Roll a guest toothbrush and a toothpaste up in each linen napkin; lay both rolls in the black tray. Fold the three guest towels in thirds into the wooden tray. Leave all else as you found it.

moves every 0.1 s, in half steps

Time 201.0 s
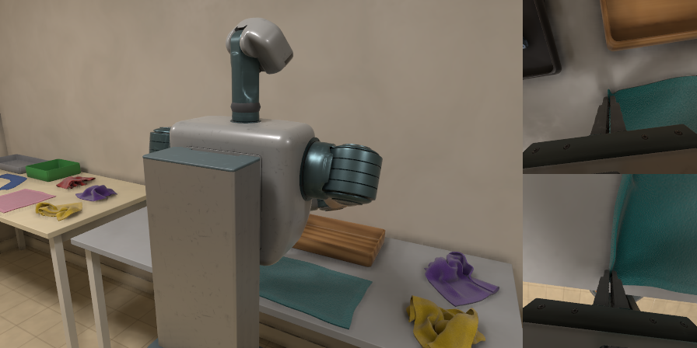C517 R478681533507600497589492456005e557599531 L506681584507600496587492451004e427573594

R522454483502500505500 L525452486504500506500e531470508
R524456484502500505500 L525454486e536470508
R524458482502500505500 L526456484504500506500
R528458483502500505500 L528456483504500506500
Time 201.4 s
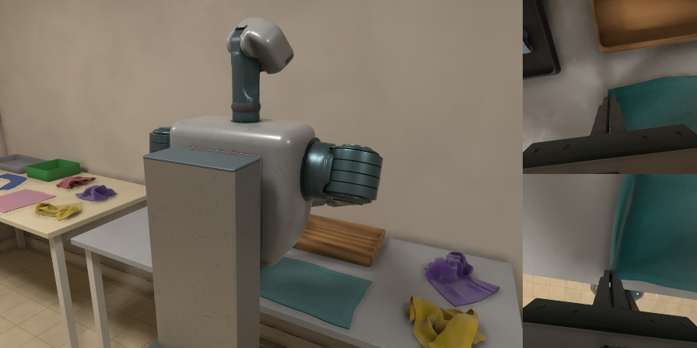C517 R481674531504600499589496456005e563596532 L510674582504600498587495451004e432569596

R529458481502500507500 L531456482504500506500
R531458480502500507500 L533456481503500508500
R532460478503500508500 L533458481503500508500
R532462478503500508500 L533460481505500509500
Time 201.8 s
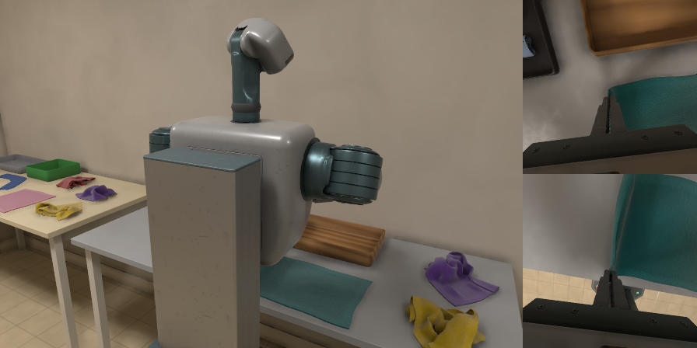C517 R486667529500600500590500455005e570593532 L515667580501600499587499451004e439565596

R532464478503500508500 L533462481505500509500
R532466478503500508500 L534466479505500509500
R532468478503500508500 L536468480505500509500
R535470477503500508500 L535468482505500509500
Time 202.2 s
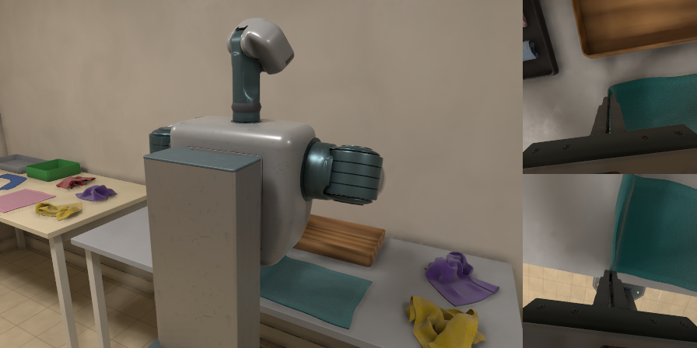C517 R492662526496600502589505456005e578591530 L520662577496600502587504451004e447562596

R535472477503500508500 L536468480505500509500
R535474477503500508500 L536472480505500509500
R535476477505500509500 L537474478505500509500
R535480477504500510500 L537480478505500509500
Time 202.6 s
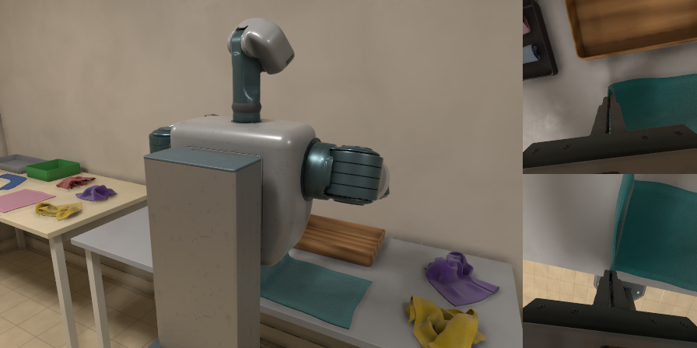C517 R497657523492600505589509456005e586589528 L526657574491600504587509451004e456559596

R537486476504500510500 L539484479505500509500
R540494475503500510500 L539494477505500509500
R541500473503500508500 L542500476505500509500
R543508472503500508500 L543508474505500509500
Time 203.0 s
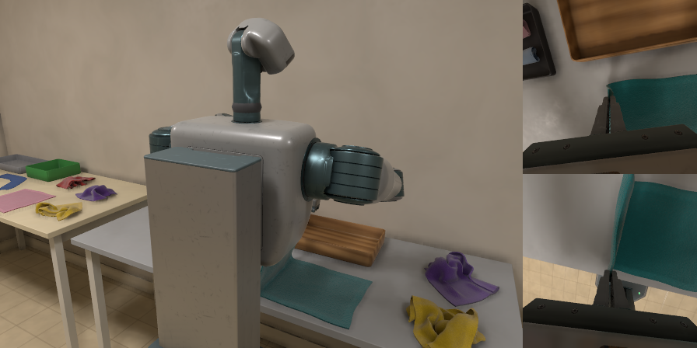C517 R504656519487599507588515456005e596589523 L532656570487599506586515451004e467559594

R543514472505500509500 L544514475505500509500
R543522472504500510500 L544520475505502509500
R543526472505500509500 L544524475505502509500
R543526474503500508500 L543526474506500507500
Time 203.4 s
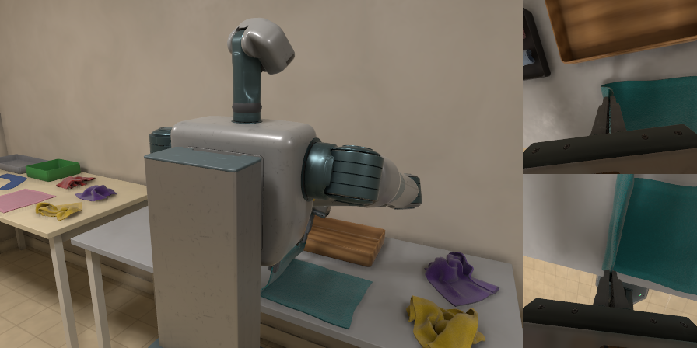C517 R511659515482598510588521456005e607592515 L539659566482598509585520451004e478561590

R538526474503500508500 L539526477506500507500
R536528475503500508500 L536528480506500507500
R532530478503500508500 L533528481504500506500
R531532480 L531530480504500506500
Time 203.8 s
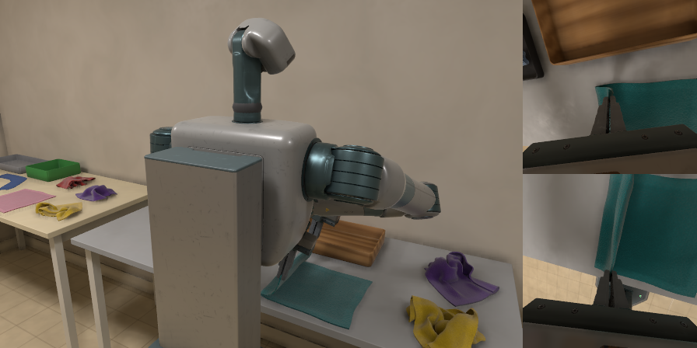C517 R517664512478597512587525457005e616596505 L546664563478597511584525452004e488565585

R530534479502500505500 L531532482504500506500
R527534481502500505500 L528532483
R524534482504500506500 L526534484505500504500
R522536483502500505500 L523534485505500504500
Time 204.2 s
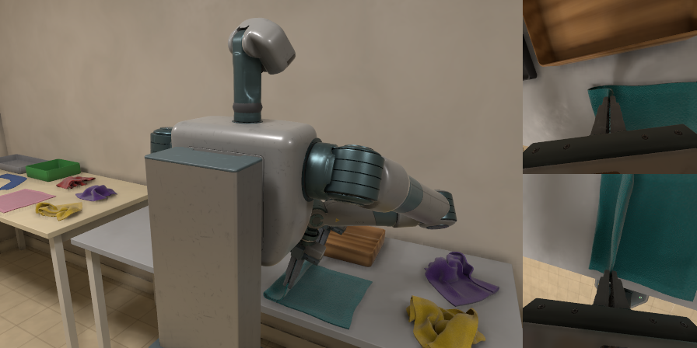C517 R522669509475596513586528457005e622599496 L550669560475596512583528453004e495569581

R521536485502500505500 L522536487504500506500
R521538485502500507500 L522536487504502506500
R520538487503500508500 L522538487504502506500
R518536488 L519534490
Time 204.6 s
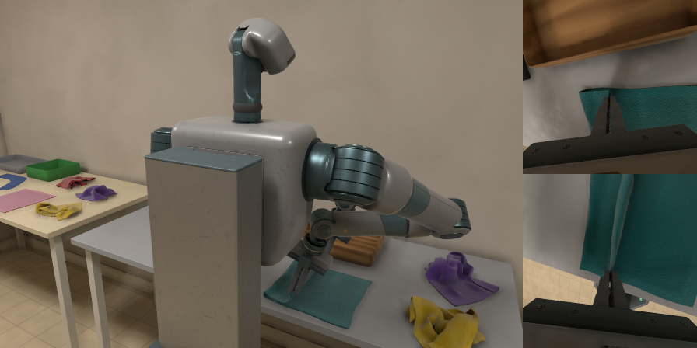C517 R526675507472595515585532458005e628602487 L554675558471595514582532453004e502574576

R513530490502500505500 L514528491503500503500
R507520492 L507518494
hold
hold
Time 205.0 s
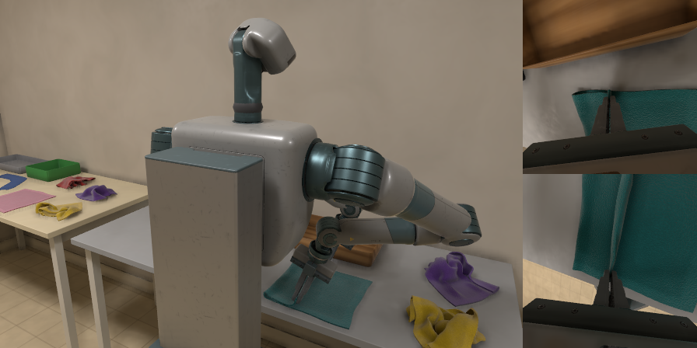C517 R528679506470594516584534458005e630603481 L556679557470594515582534453004e505577573

hold
hold
R494498500 L497498503
R490498503 L494498504
R488498504 L491498505
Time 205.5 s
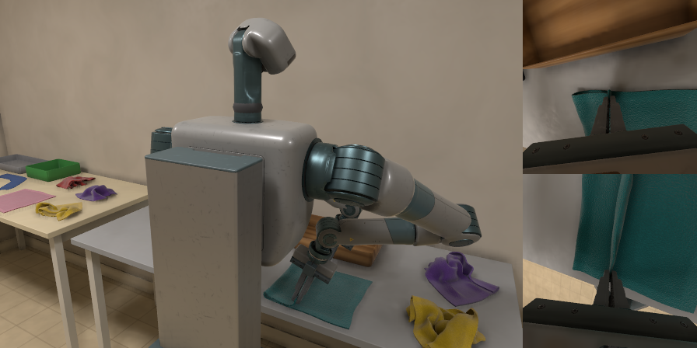C517 R528679506470594516584534458005e630603481 L556679557470594515582534453004e505577573

R488500504 L490498504
hold
hold
hold
hold
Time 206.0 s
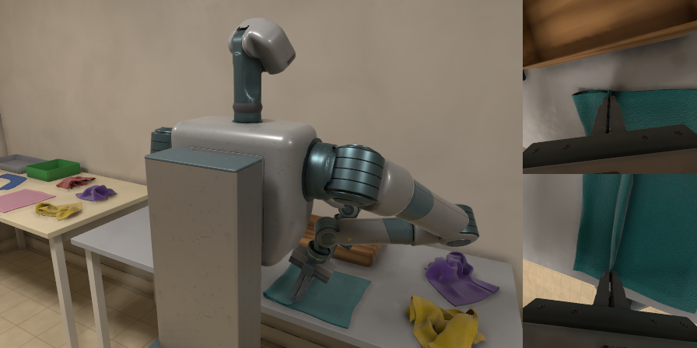C517 R527679506470594516584534458005e629604482 L555680558470594515582534453004e504577573

R496496499500500500510 L498496499502500501510
R499496497500500500515 L501494498502500501516
R503494497 L504492495
R509492495500500500505 L507492492500500500505
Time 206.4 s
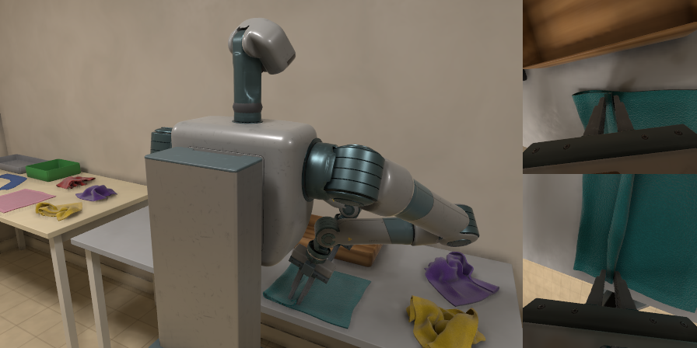C517 R527679506470594516584534458020e629604482 L556679558470594516582534454020e505577573

R517488490499500497500 L517488490499500497500
R526486484498500495505 L526486484498500495505
R531486482497500492500 L531486482497500492500
R531488482497500492500 L531488482497500492500
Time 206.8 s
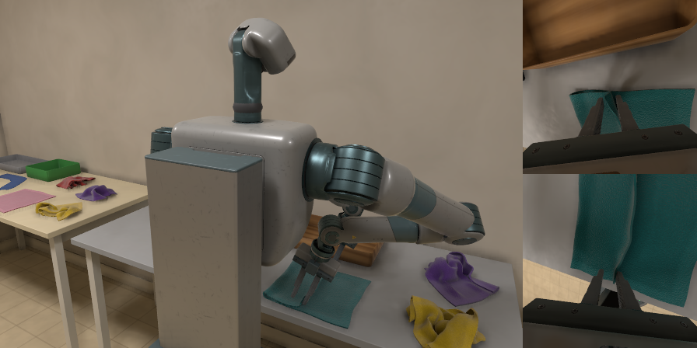C517 R531677504472595515585532458030e632601480 L559677556471595515582532453030e506576572

R522492487 L520492487
L512494492498500495500
hold
hold
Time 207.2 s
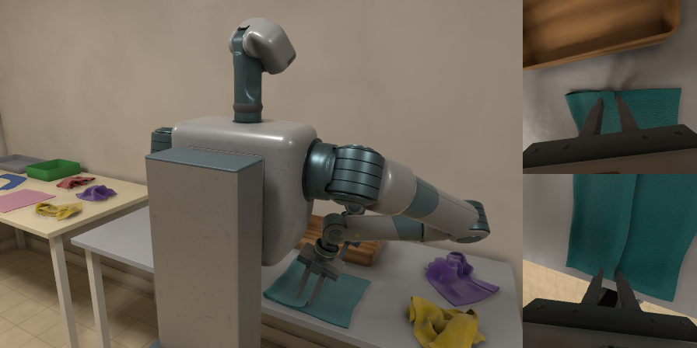C517 R534677503473595514585530458030e633599479 L563677554474596514583529453030e507576571

hold
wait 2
R496498500 L496498500
hold
R493500502
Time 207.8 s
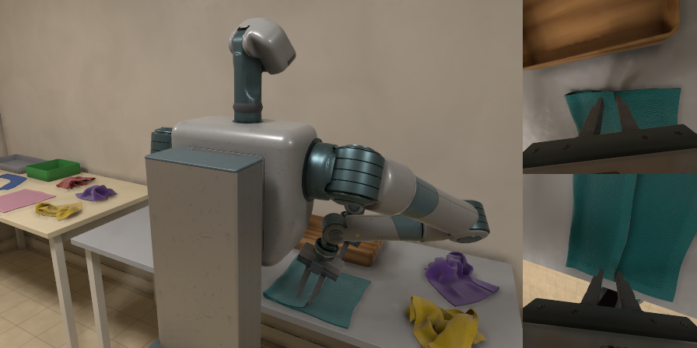C517 R534676503474595514585530457030e633599479 L562677554474596513583529453030e507576571

R496500500
hold
hold
Le506496496
R496488499e500482506 L498488499e506486496
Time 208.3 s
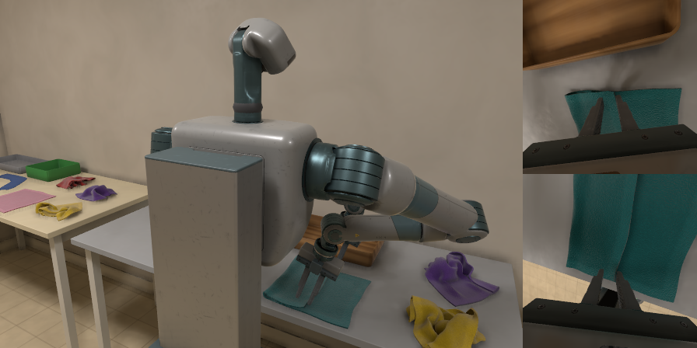C517 R533677503474595514585530457030e633600479 L562677554474596513583529453030e507576571

R498472499e500466506 L498472499e506470496
R498452499e502450507 L498452499e503458499
R498438499e502442505 L496438499e500448500
R496438499e500442504 L496438499e500448500
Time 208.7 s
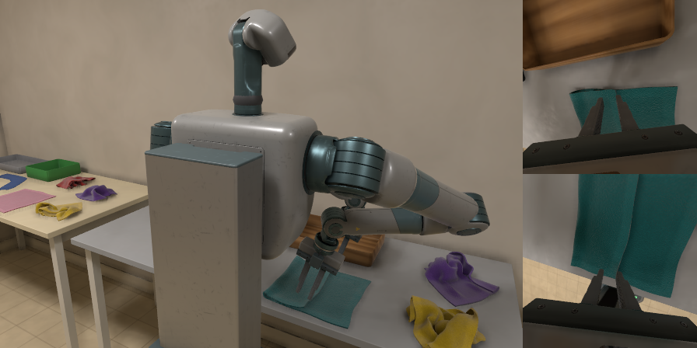C517 R534671503474595514585530457030e633593480 L562671554474596514583529453030e507570572

R496442499e501444503 L496442499e501450498
R496452499e500448500 L496452499e501454496
R498466499e500456496 L496466499e502464494
Re500472496
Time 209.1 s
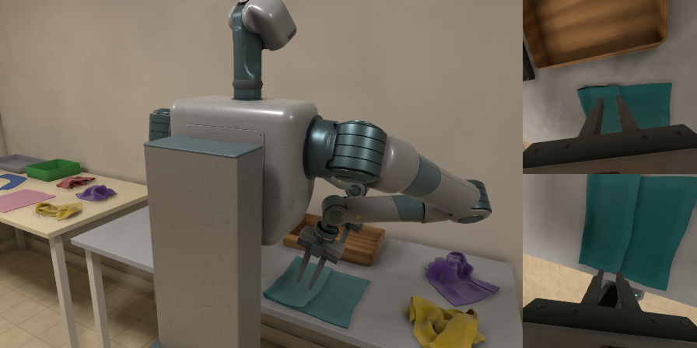C517 R533662503474595514585530457030e633585481 L562662554474596513583529453030e507561572

hold
L498496499
hold
hold
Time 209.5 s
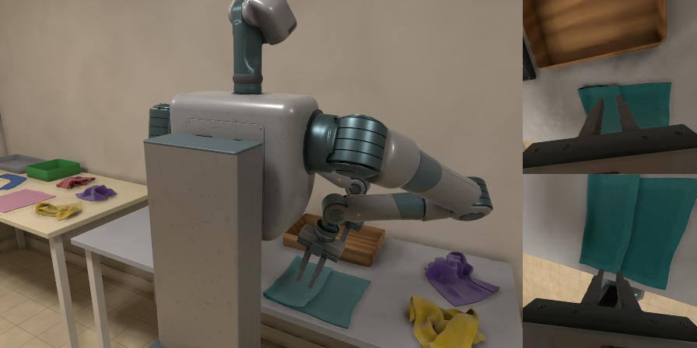C517 R534662503474595514585530457030e633584480 L562662554474596513583529453030e507560571

hold
R510502491499500497500 L508502490
R524508484496500494503 L523508481497502497503
R547518469494502489500 L546520466495502491500
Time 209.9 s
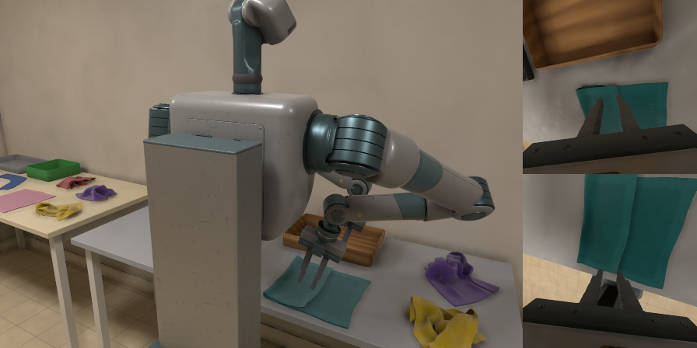C517 R536663502475596513586528457033e634584479 L564663553475596513583528452033e508561570

R569528456493502486500 L564528452493502486500
R586536446491502484500 L581536442491502484500
R598540438490502481500 L591538433490502481500
R598540438490502481500 L593538434492502482500
